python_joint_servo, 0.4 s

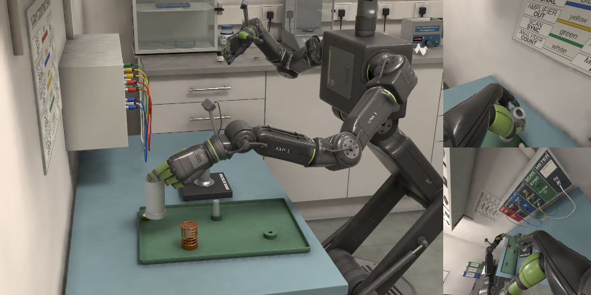R joints -4 64 34 133 114 -53 81, 355 -202 1145, -1 100 -6, 96 -1 -27, 96, tips 15 -12 123, 21 106 124, 4 106 125, -13 107 122, -28 104 102. L joints 54 28 -16 58 38 -44 61, 761 338 962, 61 -59 -53, -71 -71 -1, 14, tips 14 -27 124, 16 -68 125, 6 -44 67, -10 -40 59, -21 -40 53. Torso joints 364. Base. Camera 987 1615 1519, -27 -89 -36, -96 29 0
right.servo_j([-0.078, 1.126, 0.587, 2.327, 1.984, -0.931, 1.410])
right.gripper.move(0.096)
right.move_thumb(0.015, -0.012, 0.123)
right.move_index(0.021, 0.106, 0.124)
right.move_middle(0.004, 0.106, 0.125)
right.move_ring(-0.013, 0.107, 0.122)
right.move_little(-0.028, 0.104, 0.102)
left.servo_j([0.948, 0.488, -0.279, 1.018, 0.666, -0.769, 1.072])
left.gripper.move(0.014)
left.move_thumb(0.014, -0.027, 0.124)
left.move_index(0.016, -0.068, 0.125)
left.move_middle(0.006, -0.044, 0.067)
left.move_ring(-0.010, -0.040, 0.059)
left.move_little(-0.021, -0.040, 0.053)
torso.move(0.364)
base.move(0.000, 0.000, 0.000)

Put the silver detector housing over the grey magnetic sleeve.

right.servo_j([-0.078, 1.126, 0.586, 2.326, 1.984, -0.931, 1.409])
left.servo_j([0.826, 0.496, -0.261, 1.464, 0.484, -1.033, 1.355])
left.gripper.move(0.000)
left.move_thumb(0.016, -0.043, 0.120)
left.move_index(0.018, -0.053, 0.121)
left.move_middle(0.006, -0.044, 0.064)
left.move_ring(-0.010, -0.042, 0.057)
left.move_little(-0.021, -0.041, 0.051)
